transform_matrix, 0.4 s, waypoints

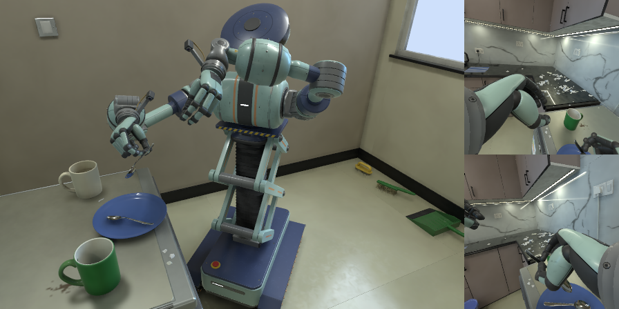R 694 -63 193, 25 73 -63, 94 -1 35, 0, tips 18 36 106, 19 53 108, 7 44 64, -10 43 57. L 650 46 305, 60 -35 -72, -66 -73 -19, 25, tips 15 -27 125, 24 -66 125, 6 -67 125, -10 -40 66. Camera 1265 417 586, -81 -33 -48, -38 93 0
right matrix: -0.251 0.935 0.249 0.694 0.680 -0.013 0.733 -0.063 0.689 0.353 -0.633 0.193; gripper: 0.000; thumb: 0.018 0.036 0.106; index: 0.019 0.053 0.108; middle: 0.007 0.044 0.064; ring: -0.010 0.043 0.057
left matrix: 0.457 -0.659 0.597 0.650 -0.588 -0.728 -0.353 0.046 0.667 -0.190 -0.720 0.305; gripper: 0.025; thumb: 0.015 -0.027 0.125; index: 0.024 -0.066 0.125; middle: 0.006 -0.067 0.125; ring: -0.010 -0.040 0.066

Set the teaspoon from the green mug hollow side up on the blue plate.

right matrix: -0.246 0.952 0.180 0.693 0.920 0.171 0.351 -0.079 0.304 0.252 -0.919 0.148; thumb: 0.018 0.040 0.104; index: 0.020 0.050 0.106
left matrix: 0.458 -0.658 0.598 0.650 -0.588 -0.728 -0.352 0.046 0.667 -0.190 -0.720 0.305
